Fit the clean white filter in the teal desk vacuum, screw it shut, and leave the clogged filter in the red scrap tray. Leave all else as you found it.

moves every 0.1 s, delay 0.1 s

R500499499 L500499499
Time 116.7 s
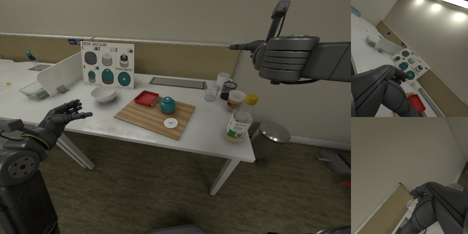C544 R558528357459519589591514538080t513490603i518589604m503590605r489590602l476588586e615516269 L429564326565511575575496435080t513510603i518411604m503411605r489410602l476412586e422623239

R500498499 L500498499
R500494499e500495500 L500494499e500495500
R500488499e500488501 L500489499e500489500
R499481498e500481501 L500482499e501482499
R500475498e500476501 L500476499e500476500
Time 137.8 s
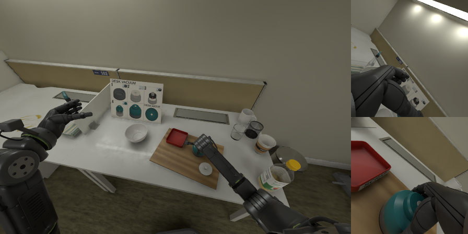C544 R541665355499600500539500592080t513485601i518593603m503592604r489593600l477588586e574621269 L429564326565511575576496435080t513510603i518411604m503411605r489410602l476412586e423623239

Rt500501501i500498501m500501500r500496500
R500500498500499499500t501516504i499493503m500498501
R500501499t501531504i499484504m500493501
R501503499500494500500t502542502i499478505m500488501r500494501
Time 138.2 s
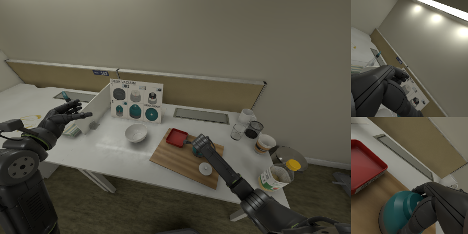C544 R541665355500600500543500590080t512488603i518591604m503590605r489585602l476584588e572621269 L429564326565511575575496435080t513510603i518411604m503411605r489410602l476412586e422623239

R501503500500475500500t502539502i499477505
R501503500500453500500m501487501r501493501
R501503500500436500500m501488501r501495501
R500503499499428500500t501539501m501489501r501497501
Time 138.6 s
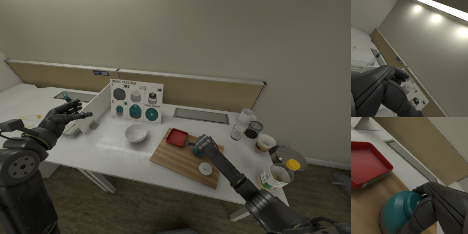C544 R541665355500600500514500599080t513490603i517590604m503588605r489584602l476584588e583618269 L429564327566511575575496435080t513510603i518411604m503411605r489410602l476412586e423623239

R500504499499426501500
R501504499499426501500t501539501r501495501
R502504500499427501500
R502503501499427501500
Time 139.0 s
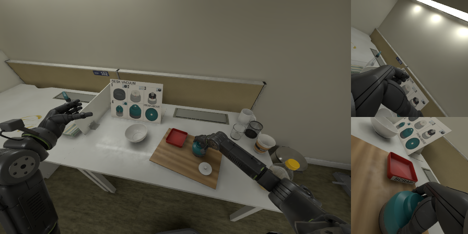C544 R540665355501600500444501583080t512490603i517590604m502588605r489584602l476584588e594609276 L429564327565511575575496435080t513510603i518411604m503411605r489410602l476412586e422623239

R501503501500426501500
R500502501500429501500t499529503i500483504m501492501r501496500l501499501
R499501501500447501500t498510502i500495502m500497500r500499500l500500501
R499500500499469501500t498500500i500501500m500501500r500501500l500500499
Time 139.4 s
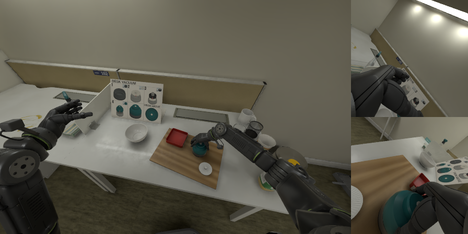C544 R541664355501600500401501516080t515490603i518590604m503588605r489583602l476584588e590601288 L429564327565511575576496435080t513510603i518411604m503411605r489410602l476412586e423623239

R499500500499488500500t498499500i499502499m500502500r500502500l500501499
R499499499500501500500t497500500i499502499m500503500r500503500l500500499
R500500499500523499500t498500500i500504498m500503499r500503500l499505497
R501500499500546499500t498498499i500506496m500506497r500508498l498512493
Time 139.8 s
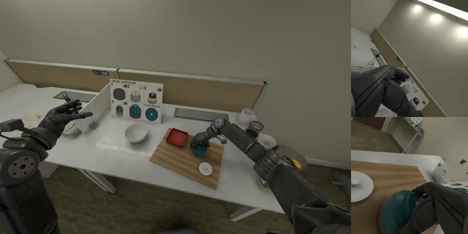C544 R541664355500600500400500492080t514486602i517592603m503590605r489586602l477581589e586600291 L429564326565511575575496435080t513510603i518411604m503411605r489410602l476412586e423623238

R501500499500564499500t499491494i500512491m500510493r500514494l499516490
R500499498501571500500t499490493i500514489l499515489
R498498498502573501500t498494496i500510492r500508495l500508493
R497497499502573502500t499499499i500500499m500502499l500503497
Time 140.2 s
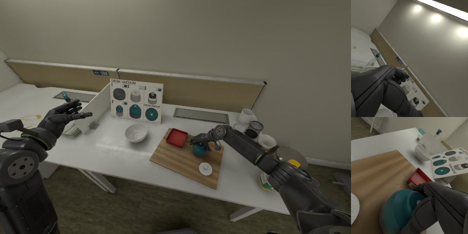C544 R541665355503600498418503557080t512477596i518604595m503600599r489599597l476597579e596604280 L429564326566511575575496434080t513510603i518411604m503411605r489410602l476412586e422623238

R497497500503574502500t501502501i500495504l501500500
R499497501503575501500
R500498501503575500500l500501499
R501498501502572499500t501502501i500498501m500497502r501498502l500497502
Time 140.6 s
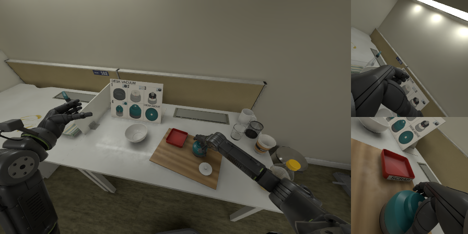C544 R540665355499600498485502599080t512478597i518601597m503601598r489601595l477597579e587615271 L429564326565511575575496435080t513510603i518411604m503411605r489410602l476412586e422623239

R501499499501553499500t500508504i500493504m500492505r501493505l500492506
R501499499501532499500t500512506i500488507m500488506r500489506l500489508
Rm500488504r500487505
R501499499500505499500i500489504m500489502r500489502l499496503
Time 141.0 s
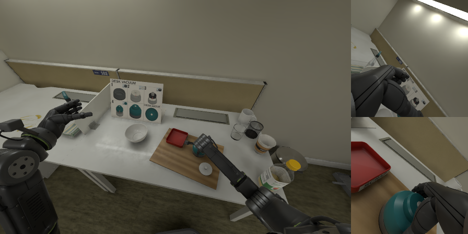C544 R541664355499600500541500591080t512487602i518593602m503591604r489593601l477587586e575620270 L429564326565511575575495435080t513510603i518411604m503411605r489410602l476412586e423623239

Rt500502501i500499500m500502500r500497501l499500500
R500500499500500499500t500514503i500495501m500500501r500499500e502498503
R500501499500498499500t501530504i499488503m500496501r500501500
R500502500t502541501i499480504m501490501
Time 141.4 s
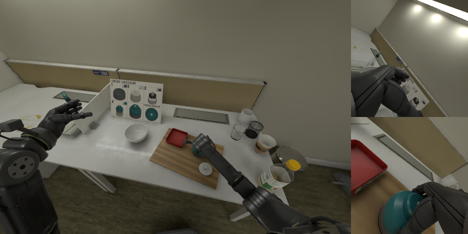C544 R541664355500600500543500590080t512489603i518590603m503590605r490586602l476585587e574620270 L429564326565511575575496435080t513510603i518411604m503411605r489410602l476412586e422623238

R501503500500498500500
Rt502541501i499475505m501486501r500493501l501497502
hold
Rt501541501
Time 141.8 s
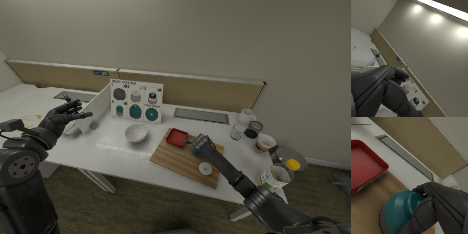C544 R541664355500600500541500591080t513491604i518590604m503589605r489585602l476584588e575620272 L429564327565511575575496435080t513510603i518411604m503411605r489410602l476412586e423623239

R501503500
hold
R501503500500487500500
R501503500500465500500
R501503499500444500500
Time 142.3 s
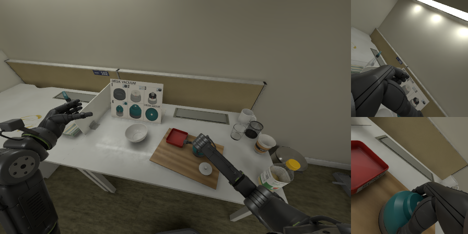C544 R541664355500600500539500592080t512490603i517589604m502588605r489584602l477582589e576619272 L429564327565511575575496435080t513510603i518411604m503411605r489410602l476412586e423623239

R501503499500431500500
R501503499499427500500
R501504499499426501500i500477504m502488501r502495501
R502504500499427501500
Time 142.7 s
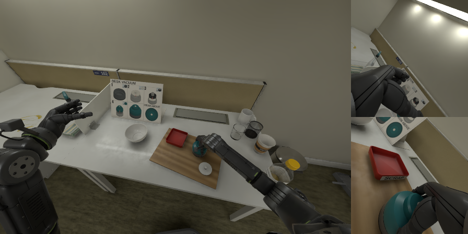C544 R540664355501600499463501593080t512490603i517589604m502588605r489584602l477582589e594608276 L429564327565511575575496435080t513510603i518411604m503411605r489410602l476412586e422623240

R502504501500427501500
R502503502500427501500
R501503501500426501500
R499502501500437502500t498521504i499489503m500494501r500498500
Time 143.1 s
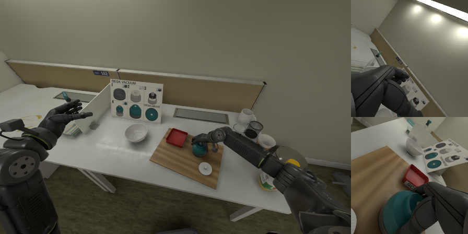C544 R541664355502600500407502536080t515490604i519589604m503588605r490584602l477582589e592600288 L429564327565511575576496435080t513510603i518411604m503411605r489410602l476412586e422623240

R498500500500458502500t498500500i500499500m499500500r499500500
R499500500500479501500t498499500i500501500m500501500r500501500
R499500500500493500500t497500500i500502499m500502500r500503500l500502499
R499500500500511500500t497500499i499502498m500503499r500503500
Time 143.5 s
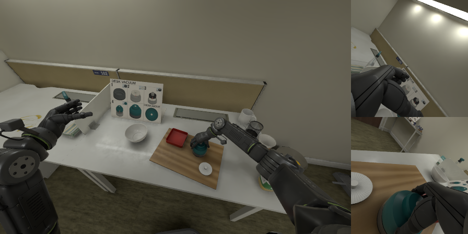C544 R541664355500600500400500491080t516487602i519590604m503589605r489584602l477582589e586598293 L429564327565511575576496435080t513510603i518411604m503411605r489410602l476412586e422623239

R500499499500535499500t498499499i499502499m500503499r500503500l500503498
R500500498500556499500t498493496i499508495m500510495r500511495l500509494
R501500497500567500500t500492494i500508495m500510494l500513491
R499499497501570501500t502491493i500506496r500509495l499512491
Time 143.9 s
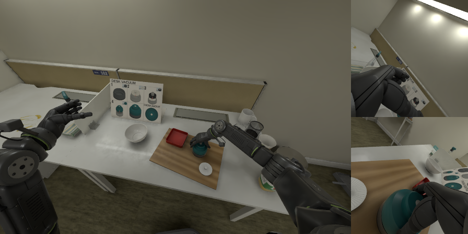C544 R541664355502600499404503529080t512481599i518596601m503596602r490593600l478587586e594600284 L429564326566511575575496434080t513510603i518411604m503411605r489410602l476412586e422623238

R498498498501570502500t499498498r500506497
R497497499502570502500r500504498
R498497501503572501500t499501501l499503498
R500497501503574500500t500501501
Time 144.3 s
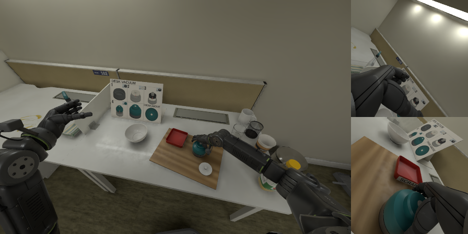C544 R540664354501600498453503588080t512477596i518600598m503601599r490600596l477595581e595607275 L429564326565511575575496435080t513510603i518411604m503411605r489410602l476412586e422623239

R501498501503575499500e448536488
R501498500502567499500t501503502i500496503m501495503r500495503l500495504
R501499499502546499500t501509505i500490506m501489506r500490506l500490507
R501499499501525499500t500512506i500488507m500488506r500488506l500490507
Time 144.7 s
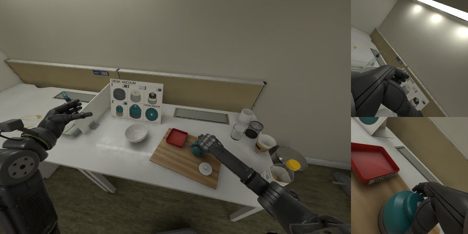C544 R541664355499600499529501596080t513479598i518598599m503599600r490598597l476594581e580617272 L429564326565511575576496435080t513510603i518411604m503411605r489410602l476412586e423623239

R501499499500511499500i500487505m500488504r500488504l500491506
Rt500507503i500495502m500496501r500496501l500498501
R501500499500501500500t500503501i499500500r500496500l500499501
R501500498500499500500t501519504i499494502m500495501l500499501
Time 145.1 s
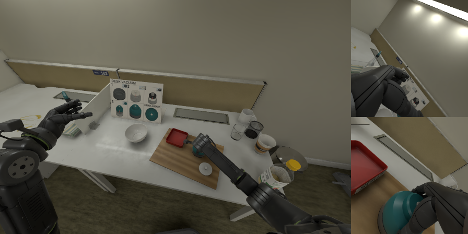C544 R541664355500600500543500590080t512487602i518589604m503588605r490586602l476585587e577618273 L429564326565511575575496435080t513510603i518411604m503411605r489410602l476412586e423623238

R501502499500498500500t502534504i499484504m500490502
R501503499500489500500t502541502i499479504m500487501r500499500
R501503500500469500500t501539501i499478504r500493501
R501503500500447500500t501542501i499476504m500484500l500497501e545480501
